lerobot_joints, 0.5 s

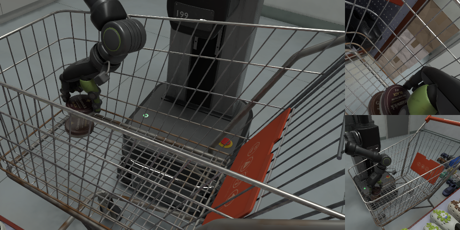R joints 122 37 47 119 90 94 -19, 397 -158 519, 0 0 -100, 3 -100 0, 46, tips 16 6 114, 17 86 112, 7 50 61, -12 46 57, -25 44 52. Torso joints 385. Camera 917 255 1017, -73 -26 -63, -39 92 8
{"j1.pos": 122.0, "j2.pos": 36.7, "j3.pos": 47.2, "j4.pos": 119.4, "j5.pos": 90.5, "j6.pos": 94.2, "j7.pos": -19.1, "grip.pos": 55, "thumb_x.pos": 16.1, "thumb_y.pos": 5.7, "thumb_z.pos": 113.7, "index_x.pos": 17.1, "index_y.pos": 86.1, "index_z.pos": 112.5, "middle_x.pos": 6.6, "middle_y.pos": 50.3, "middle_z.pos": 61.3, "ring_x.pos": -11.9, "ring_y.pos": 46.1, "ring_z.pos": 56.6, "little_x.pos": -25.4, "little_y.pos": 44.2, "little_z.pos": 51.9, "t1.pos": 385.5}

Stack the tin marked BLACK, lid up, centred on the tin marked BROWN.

{"j1.pos": 120.2, "j2.pos": 36.4, "j3.pos": 45.6, "j4.pos": 119.0, "j5.pos": 88.4, "j6.pos": 92.5, "j7.pos": -18.7, "grip.pos": 37, "thumb_x.pos": 17.0, "thumb_y.pos": 17.6, "thumb_z.pos": 113.9, "index_x.pos": 17.2, "index_y.pos": 76.8, "index_z.pos": 113.4, "middle_x.pos": 6.6, "middle_y.pos": 50.3, "middle_z.pos": 61.2, "ring_x.pos": -12.0, "ring_y.pos": 46.2, "ring_z.pos": 56.3, "little_x.pos": -25.1, "little_y.pos": 44.2, "little_z.pos": 52.5, "t1.pos": 385.4}
